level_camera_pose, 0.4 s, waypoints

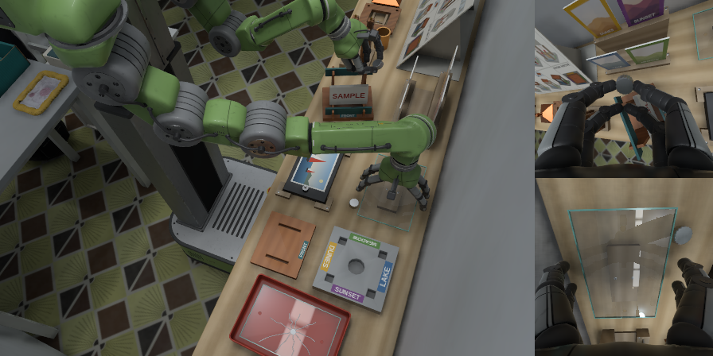R 220 952 488, -1 100 0, -92 -1 39, 126, tips 19 -82 142, 18 81 142, -18 81 142, -18 -81 142. L 186 795 797, 57 82 7, -45 38 -81, 19, tips 18 18 147, 18 -17 146, -18 -8 143, -18 8 144. Base. Camera 986, -10 86 50, 99 11 0
R555738372499600500408499539126t500500500i500500500m500500500r500500500 L547699449557582507455538419019t500500500i500500500m500500500r500500500 B500500500

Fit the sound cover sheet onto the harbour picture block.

R555742372500600500408500539126t500510504i500492504m500492504r500508504 L547699449557582507455537419004t500495498i502507498m500498501r500502501
